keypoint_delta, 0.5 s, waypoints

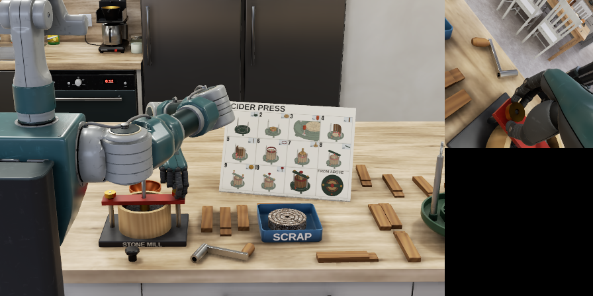R -125 748 1652, -2 100 -1, 36 0 -93, 28, tips 15 24 124, 24 67 126, 6 68 126, -10 40 66, -21 39 59. Base. Camera 879, 0 35 94, 100 0 0

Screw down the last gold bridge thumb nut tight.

R498501498534500482469500525t504533488i498482494m500483493r500500497l500500497 B500500500
